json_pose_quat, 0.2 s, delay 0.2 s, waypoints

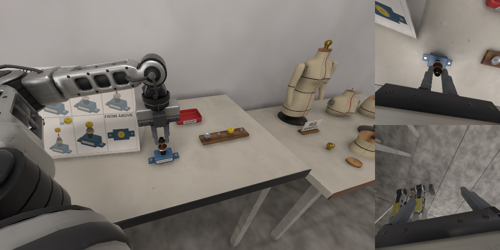R 303 -359 147, 0 0 -100, 0 -100 0, 110. L 335 332 88, 0 1 -100, 80 -60 -1, 21. Base. Head 38 36. Camera 109 54 394, 64 50 -58, 61 -79 0
{"right": {"position": [0.303, -0.359, 0.147], "rotation": [0.000, -1.000, 0.000, 0.000], "gripper": 0.110}, "left": {"position": [0.335, 0.332, 0.088], "rotation": [0.003, -0.894, -0.448, 0.001], "gripper": 0.021}, "base": [0.000, 0.000, 0.000], "head": [0.662, 0.624]}

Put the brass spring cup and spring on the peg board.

{"right": {"position": [0.302, -0.359, 0.148]}, "left": {"position": [0.340, 0.330, 0.112], "rotation": [0.003, -0.895, -0.446, 0.001], "gripper": 0.015}, "base": [0.000, 0.000, -0.001], "head": [0.660, 0.624]}
